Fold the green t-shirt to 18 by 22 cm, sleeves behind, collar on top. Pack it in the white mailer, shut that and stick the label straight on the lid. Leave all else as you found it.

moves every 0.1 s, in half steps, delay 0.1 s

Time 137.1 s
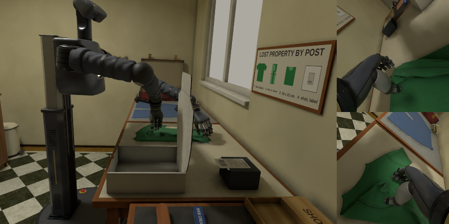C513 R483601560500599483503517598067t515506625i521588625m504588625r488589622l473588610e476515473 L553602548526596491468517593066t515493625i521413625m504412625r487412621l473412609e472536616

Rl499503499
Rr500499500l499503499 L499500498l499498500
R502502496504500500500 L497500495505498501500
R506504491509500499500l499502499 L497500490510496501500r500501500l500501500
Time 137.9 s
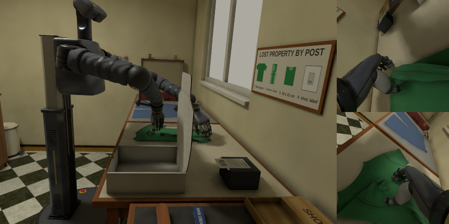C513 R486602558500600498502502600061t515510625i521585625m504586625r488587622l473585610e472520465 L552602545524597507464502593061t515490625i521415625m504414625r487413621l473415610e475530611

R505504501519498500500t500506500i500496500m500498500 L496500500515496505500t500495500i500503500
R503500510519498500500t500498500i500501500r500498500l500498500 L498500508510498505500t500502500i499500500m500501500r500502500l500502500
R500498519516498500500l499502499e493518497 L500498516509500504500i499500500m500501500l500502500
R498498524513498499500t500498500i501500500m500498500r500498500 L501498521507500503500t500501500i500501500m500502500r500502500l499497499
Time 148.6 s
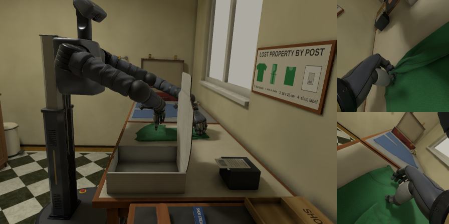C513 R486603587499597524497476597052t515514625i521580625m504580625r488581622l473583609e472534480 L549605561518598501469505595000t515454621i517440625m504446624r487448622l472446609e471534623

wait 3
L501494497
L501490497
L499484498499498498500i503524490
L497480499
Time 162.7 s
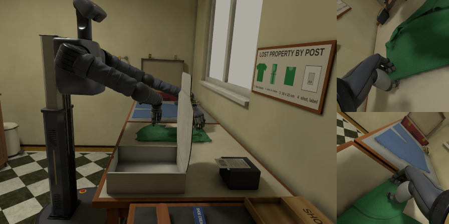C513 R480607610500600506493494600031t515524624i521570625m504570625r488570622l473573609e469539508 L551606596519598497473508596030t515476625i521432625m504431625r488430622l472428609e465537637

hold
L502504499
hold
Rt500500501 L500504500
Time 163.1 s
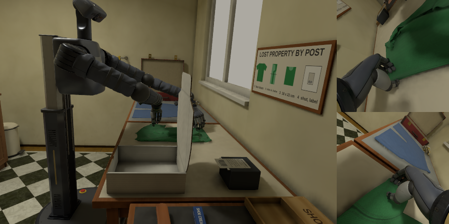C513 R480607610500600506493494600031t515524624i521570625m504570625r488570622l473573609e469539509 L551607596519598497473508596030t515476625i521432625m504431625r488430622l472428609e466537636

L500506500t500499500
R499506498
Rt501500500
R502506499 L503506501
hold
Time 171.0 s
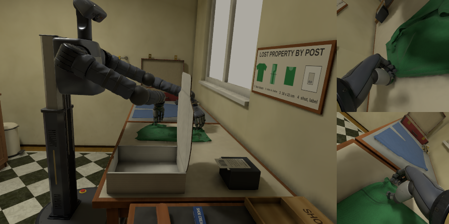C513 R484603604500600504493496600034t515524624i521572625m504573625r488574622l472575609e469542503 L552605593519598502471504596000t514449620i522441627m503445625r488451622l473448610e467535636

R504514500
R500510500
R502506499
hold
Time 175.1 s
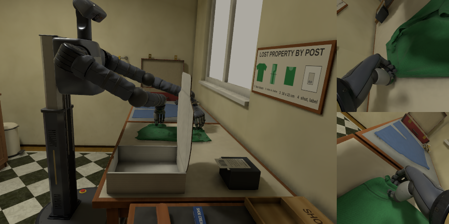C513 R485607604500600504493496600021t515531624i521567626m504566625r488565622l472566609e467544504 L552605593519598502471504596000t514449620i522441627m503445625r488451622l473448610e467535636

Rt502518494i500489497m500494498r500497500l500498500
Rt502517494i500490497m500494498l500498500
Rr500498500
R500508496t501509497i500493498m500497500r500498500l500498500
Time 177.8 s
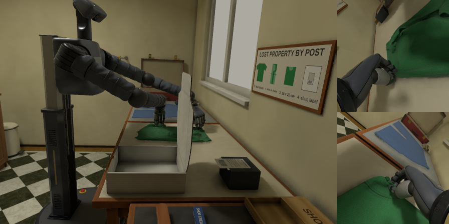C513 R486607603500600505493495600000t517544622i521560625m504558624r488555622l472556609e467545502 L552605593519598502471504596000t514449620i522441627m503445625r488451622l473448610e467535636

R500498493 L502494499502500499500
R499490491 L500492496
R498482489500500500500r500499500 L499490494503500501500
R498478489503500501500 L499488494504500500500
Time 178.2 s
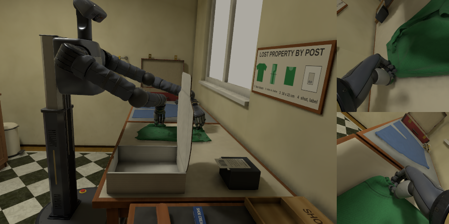C513 R486606601499600503493496600000t517545622i521560625m504557624r488555622l472556609e468544501 L552604592519598503471503596000t514449620i522441627m503445625r488451622l473448610e466534637

R500478488 L499488494
R501480486503500501500 L499490494503498498500
R498480485 L499492494504498500500
R499482482504500500500 L500492493506500499500
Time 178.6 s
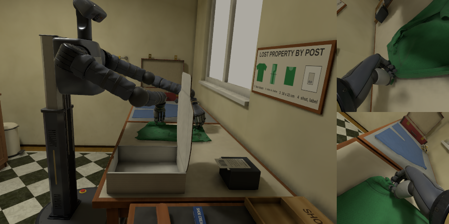C513 R485602599499600505493495600000t517545622i521560625m504557624r488554622l472556609e469543497 L552601591520598505471501596000t514449620i522441627m503445625r488451622l473448610e467533638

R500482481504502500500 L499492491506500499500
R501484478504502500500 L499492491506500499500
R500484477505500501500 L500492493504498500500
R501486474505500501500 L499494491506498499500
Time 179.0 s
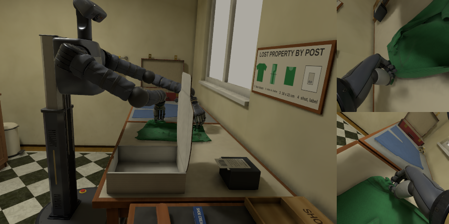C513 R485598595500600509494491599000t517545622i521560625m504557624r488554622l472556609e469542491 L552600590520597510470497595000t514449620i522441627m503445625r488451622l473448610e467531638

R501488474507502500500 L498496489506500499500
R501490474507502500500 L499496491506500499500
R500494472505500501500 L499496491508498498500
R499496475505500501500 L501498490509498499500
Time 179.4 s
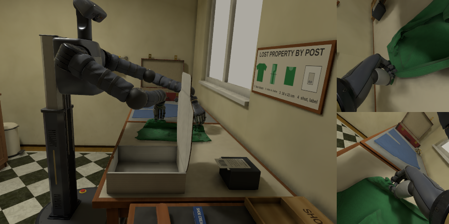C513 R486595589499599514495486599000t517545622i521560625m504557624r488554622l472556609e469542483 L551599588521597514470493595000t514449620i522440627m503445625r488451622l473448610e468529638

R499500475507502500500e492502467 L500500488507500500500
R501502474507502500500m500495499e491502466 L500500488509500499500
R501504474507500500500 L499500487509500499500
R501506474508500502500i499487496 L498502485510500501500
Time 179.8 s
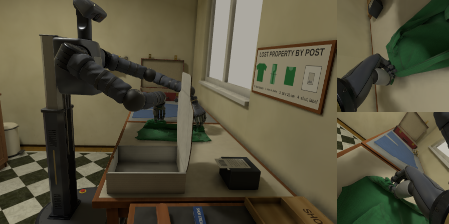C513 R486595584499598518496481598000t517545622i522560625m504557624r488554622l472556609e467543476 L552598586522595521469487594000t514449620i522440627m503445625r488451622l473448610e470527636

R501508474508502502500t501514494l500499500 L499504487512498500500
R501508474509502499500t501515494r500499500 L501506486512500500500
R502510476509500499500i499487495m501495498 L500506484510500501500
R500512477507500500500 L499504487510500501500
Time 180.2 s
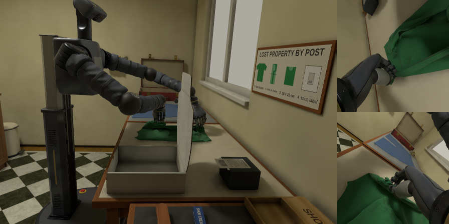C513 R486596578499597526496474597000t517545622i521560626m504556625r488553622l472555609e462547468 L551599583521593529469478592000t514449620i522440627m503445625r488451622l473448610e472526631

R500510481505500501500i499486495l500499500 L501504490510500501500
R500508488504500500500t501516493r500499500 L500504493507500500500
R502504492
hold
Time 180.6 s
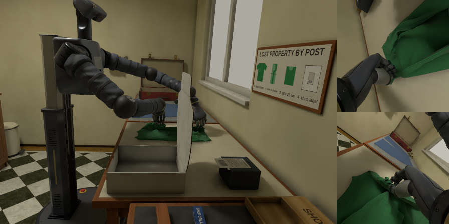C513 R486598575499596529496471596000t517545622i522560626m504556625r488553622l472554609e460548465 L551600581521592534469473591000t514449620i522440627m503445625r488451622l473448610e473525628

R498500501 L500500500
hold
hold
hold
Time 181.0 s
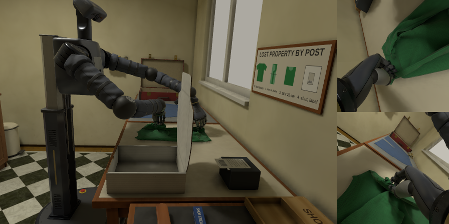C513 R486598574499596530496470595000t517545622i522560626m504556625r488552622l472554609e460548465 L551600581521591535469473591000t514449620i522440627m503445625r488451622l473448610e473525627

hold
R501500497503500501500 L498500497503500501500
R499502494 L499502494505500501500
R498502489505500501500 L500502488510498501500
R501502486507500500500 L501502483513498502500
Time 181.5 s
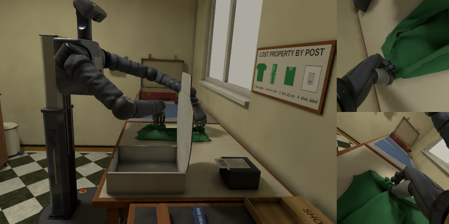C513 R486599574499595531496469595000t517545622i522560626m504556625r488552622l472554609e459549464 L551601580520591537469470590000t514449620i522440627m503445625r488451622l473448610e474525626

R501504483509502499500 L501502483513500502500
R499504482510500501500 L500504481514500501500
R499506482510500501500 L501506483515500502500
R500508481510500501500 L501506483515500502500
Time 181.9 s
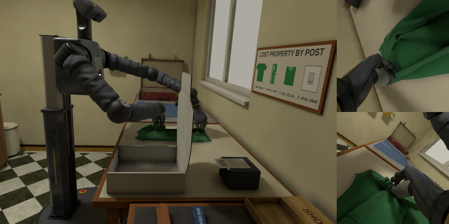C513 R486599570498593538497462593000t517545622i522560626m504556625r488552622l472554609e455552461 L551601576519587546469460586000t514449620i522440627m503445625r488451622l473448610e475524619

R500508484510502501500 L501508483515500502500
R500510484507502500500 L501508483515500502500
R499510487507502500500 L501508486513500502500
R498508489507502500500 L501506490512500500500
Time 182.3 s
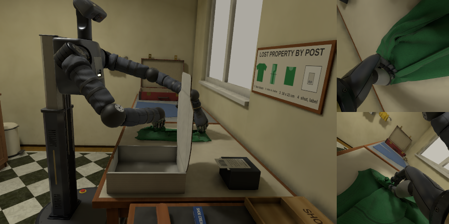C513 R486601567499590544498456590000t517545622i522560626m504556625r488552622l472554609e450555458 L552603573517581556470450581000t514449620i522440627m503445625r488451622l473448610e476525608

R499506491 L500506493510500501500
R499506494503500501500 L500504496
L498502497503500501500
L500500500
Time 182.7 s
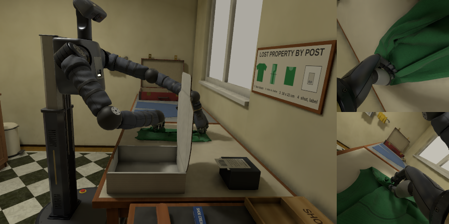C513 R486602565499588547499453588000t517545622i522560626m504556625r488552622l472554609e447558456 L552604572516578561470445578000t514449620i522440627m503445625r488451622l473448610e476526601

hold
R500500500
hold
R500498500497500499500t500509496i499488496m500496498r500502500l500501500 L498498501497500499500t502499500i499511496m501503498r500497500l499498500
R500496500495500499500t498497500i499495498m500501500r500506500l500506500e514484496 L498496504495500499500t501509503i499505498m501499499r500493500l499493500
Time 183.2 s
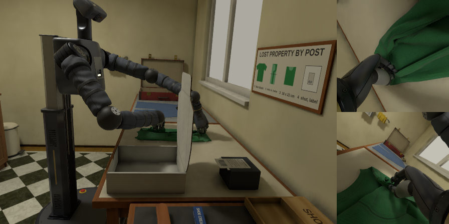C513 R486602565499588547499453588000t517545622i522560626m504556625r488552622l472554609e447558457 L552604572516578561470445578000t514449620i522440627m503445625r488451622l473448610e476526601

R500496500495500499500t498487502i499502499m500506500r500508499l500509500 L500494507493500497500t501519504i499498499m500493500r500487501l500489500
R498496501493500500500i499501499m500505500r500507500 L500494507493500497500t501516504i499500499m500496500r500492500l500495499e503488528
R499494503493500500500t499485501i500508500m500509500r500510500l500508500 L500494504t501517502i500492499m500491500r500491500l500490500
R501496502493500500500t500494501i500504501m500504501r500505500l501505500 L499496503496500498500t500506501i500496500m500497500r500497500l500495500
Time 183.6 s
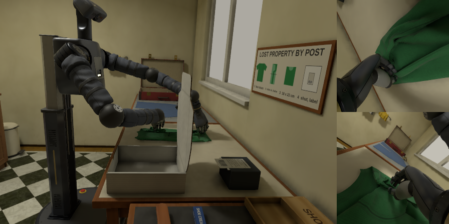C513 R485602565499590543499457590010t515535624i521560625m504560625r488559621l472562609e450555456 L552603573518580557469449580009t515464624i521440626m504440625r488440622l472440609e476525606

R501496502493500500500t500493500i500507500m500507500r500508500l501508500 L498498504495500499500t500507500i500493500m500493500r500493500l500491500
R499496503493500500500t500497500i500504500m500504500r500504500l500505500 L499496505495500499500t500502500i500497500m500496500r500496500l500496500
R499496503493500500500t500494500i500507500m500507500r500507500l500507500 L499496503495500499500t500505500i500494500m500494500r500493500l500493500
R499496503493500500500t500497500i500503500m500503500r500503500l500503500 L500496504496500498500t500503500i500497500m500497500r500497500l500497500
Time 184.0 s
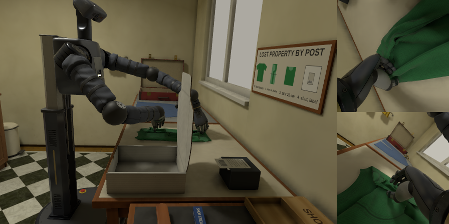C513 R486601565500593537499463593027t515526624i521568625m504568625r488569622l472571609e453551456 L551602574519582554468453582026t515473624i521433625m504433625r488432622l472431609e477524611

R498496504493500500500t500493500i500506500m500506500r500506500l500506500 L499496503496500498500t500506500i500495500m500495500r500495500l500495500
R500496504493500500500t500496500i500503500m500503500r500503500l500503500 L499496503495500499500t500504500m500497500r500497500
R499498505493500500500t500493500i500507500m500506500r500506500l500506500 L499496503t500505500i500495500m500495500r500495500l500495500
R500498507493500500500t500496500i500503500m500503500r500503500l500503500 L499496503496500500500
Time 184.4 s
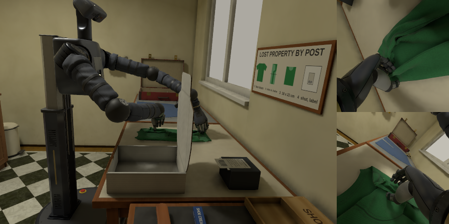C513 R486600566500595533498467595039t515520624i521574625m504574625r488574622l472577609e455549457 L551602574520583552468456584036t515478624i521428625m504428625r488427622l472426609e476523614

R500496507493500500500t500493500i500506500m500506500r500507500l500506500 L498496501t500505500i500495500m500495500r500495500l500495500
R499496505493500500500t500497500i500503500m500503500r500503500l500503500 L498496501497500499500i500497500r500497500
R499496505493500500500t500494500i500507500m500507500r500507500l501504500 L499496503497500499500t500505500i500496500m500496500r500496500l500495500
R500498507494500501500i500505500m500505500l500504500 L499496503496498500500i500497500m500497500r500497500
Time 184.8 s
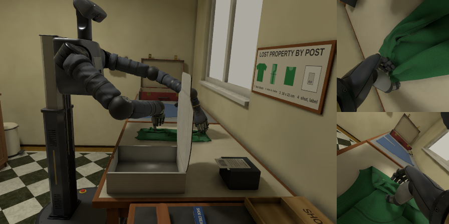C513 R485600567500596527498473596051t515514624i521580625m504580625r488581622l472583610e458547460 L551601574520585549468458585047t515484624i521423625m504422625r488422622l472420609e476523616

Rl500504500 L498498501
Rr500501500
hold
hold
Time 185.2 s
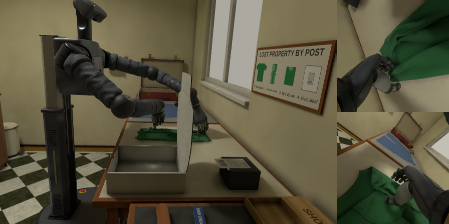C513 R485600568499597525499475597060t515510624i521584625m504585625r488585622l472587610e459546460 L551601575520585548467459585052t515486624i521420625m504420625r488419622l472417609e476523617

R498500504495500499500
R496500509490500499500i500499500m500499500r500499500 L500496500499500498500
R494498513486500499500 L500494500497500499500
R492498514483500499500t500501500m500499500l500499500e524478525 L500490500
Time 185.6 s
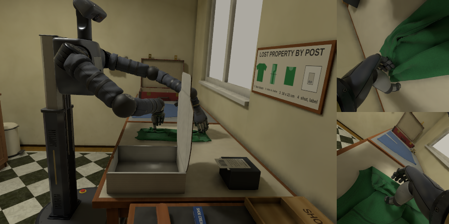C513 R485600569500598521498479598060t515510624i521584625m504584625r488585622l472587610e460545462 L551600575520585548467460585052t515486624i521420625m504420625r488419622l472417609e476523617

R490498515480498498500 L500486500496500500500
R492500514478500499500i500499500r500499500l500499500 L498484501493500500500
R494500513477500500500 L498484501493500500500
R495498510478500499500r500499500l500499500 L497482499494498501500m500501500l501501500
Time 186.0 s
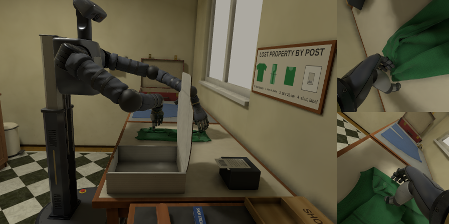C513 R483600571500600507498493600058t515510624i521583625m504584625r488584622l473586610e466541468 L551598574520587545467463587052t515486624i521420625m504420625r488419622l472417609e476522620

R494500506480500498500t501506500i500497500m500498500r500499500 L496478505494496501500
R494502501481500500500t500502500i500498500r500498500l500498500 L494476509491496501500t500498500m501500500r500501500l500502500
R496504498481500500500t500507500i500496500m500498500 L490472518487492501500t501493500i500503500m500501500
R497506495484500500500t500499500i500499500m500498500r500498500 L486470527485488502500t500498500m500502500r500502500l500502500
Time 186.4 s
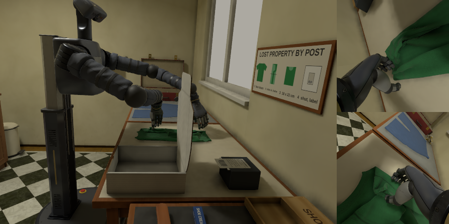C513 R482600572501599489498511599053t515513624i521581625m504582625r488582622l473584610e470537477 L550593576518590539465469588051t515486624i521420625m504420625r488420622l472419609e475519627

R499506494488500500500t500499500l500499500 L484474531486486504500t500493499i500505500m500503500
R499502491491500501500 L483480529488486503500t500501500i500501500m500502500r500502500l500501500e487486545
R501500486 L479484527490486503500
R500500481497500499500 L477486523490488503500l500501500
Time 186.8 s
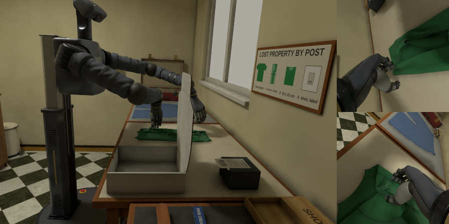C513 R482601570500598481498519598051t515514624i521580625m504581625r488581622l473583610e471536478 L547588581513594532457476587042t515480624i521424625m504423625r488422622l472420609e472517635

R500500477 L474490523490488503500t500501500r500501500
R501500474 L471490525492486502500t500499500r500501500l500501500
R503500470 L469492526492486502500t500499500i500501500m500501500
R501500471498500501500 L470492523492486502500m500500501r500501500l500501500
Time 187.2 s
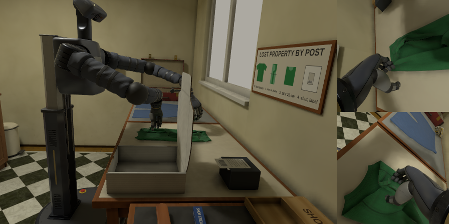C513 R482601565501598480498520598052t515513624i521580625m504580625r488581622l473583610e470535474 L541585586509596527449481584045t515483624i521423625m504423625r488423622l472421609e468516645

R503500470 L467494522492486502500t500495499i500503500m500501500
R503500470 L467496522492486502500t499500500i499500500r500501500l500501500
R501498471 L467498520490486503500t500495500i500503500m500502500l500501500
R500498472 L468498517490486503500t500501500i500501500m500501500r500502500l500501500
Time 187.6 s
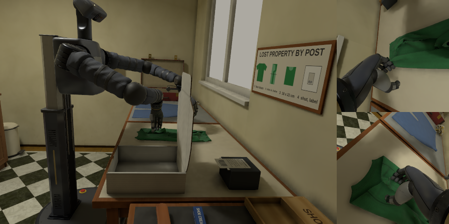C513 R483601558501598479498521598052t515513624i521580625m504580625r488581622l473583610e468535467 L533584592504598521440486578041t515480624i521425625m504424625r488424622l472422609e461515656

R502500473e495490477 L465500516492486502500t500496500i500503500m500501500l500501500e476494531
R503500475 L465500516492484502500t500501500i501500500m500501500l500501500
R503500475 L465500516490484503500i500499500l500501500
R502500473 L465500516490484503500i500499500m500501500r500501500l500501500
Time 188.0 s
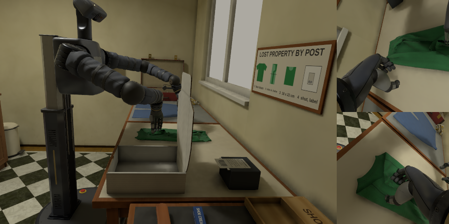C513 R483601553501598479498521598052t515513624i521580625m504580625r488581622l473583610e467533464 L526584595501599515432489573037t515478624i521427625m504425625r488425622l472423609e457514661

R501500474 L464500514492484502500m500501500l500501500
R502500476 L465500512492486502500l500501500
R501500478 L468500510491486501500t500495500i500503500m500501500
R502500480 L470500509491488501500t500501500i500501500
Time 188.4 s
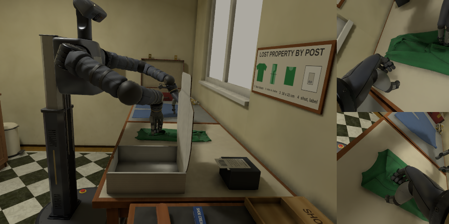C513 R484601546500598479498521598052t515513624i521580625m504580625r488581622l473583610e465532458 L517584598497600508424493564038t515480624i521426625m504427625r488426622l472424609e448515669

R502500485 L476500507494490501500t500501500
R500500488 L486500504497494502500t500502500
L494500501
L497500499
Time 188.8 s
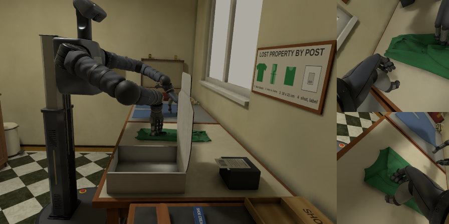C513 R484601544501598479498521598052t515513624i521580625m504580625r488581622l473583610e464532456 L513584599496600503420495559037t515480624i521427625m504427625r488426622l472424609e445515671

L500500500500498500500
hold
L500500500500500500500
R500498500 L497500499t500499500r500501500l500501500
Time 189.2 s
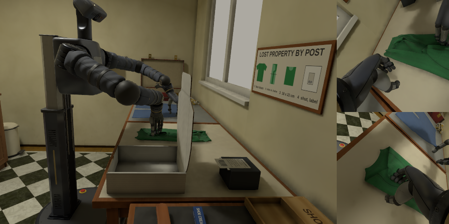C513 R484601543500598479498521598052t515513624i521580625m504580625r488581622l473583610e464532456 L513584599496600503419495559037t515479624i521427625m504427625r488426622l472424609e445515671

R499494498502504499500 L489500497500498500500i500501500
R498486497502508499500t500501500r500497500l500498500 L479500496497494499500
R496478493504512500500t500505500i500497500m500499500r500494500l500494500 L465500493496490498500t500495500i500503500m500502500
R495472491506516499500t500502500i500498500m500498500r500498500l500499500 L455502492496488498500t500500501i500501500m499500500r500501500l500501500
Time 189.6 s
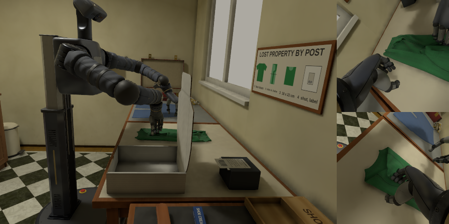C513 R483598543500598481503519598050t515515624i521579625m504580625r488578622l473580610e463531453 L509584598497600501417496555035t515478624i521429625m504428625r488427622l472425609e443516673

R494472490506520499500t500507500i500496500m500498500r500496500l500496499 L449504489495488499500t500494499i500503499m500502499
R494474490507524500500t500501500i500499500m500497500r500501500l500501499 L445506486495486499500t500501500i500499500m500501500e476504514
R491484494507526500500t500505500i500497500m500498500r500496500l500496500 L450504486493486497500i500499500
R491494496509526499500t500499500i501500500m499500500r500499500l500500501 L457504486493488497500
